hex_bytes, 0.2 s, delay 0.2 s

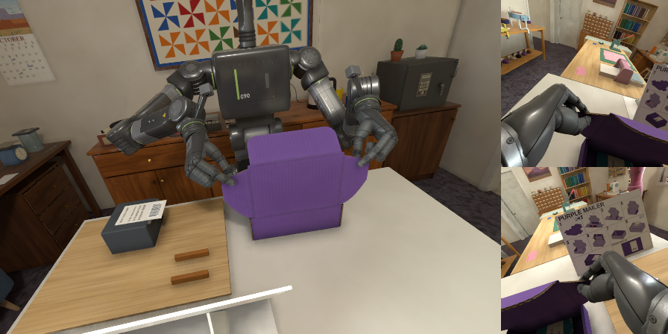R -72 269 425, 71 64 -30, -39 0 -92, 0, tips 14 39 124, 17 51 125, 6 44 71, -10 40 63, -21 40 57. L 221 269 458, -61 64 -46, -60 1 80, 0, tips 14 -41 123, 17 -52 125, 6 -43 71, -10 -40 62, -21 -39 57. Base. Camera 458, -5 49 87, 99 10 0

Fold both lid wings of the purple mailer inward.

7F67EB7FE773800882FFF7F17968337DF8758417FF8017DC8017FF7EA7FA8017EB7F9814804895814786FFF8008008008008008008007FF7E98017FF7EA800800800800800800
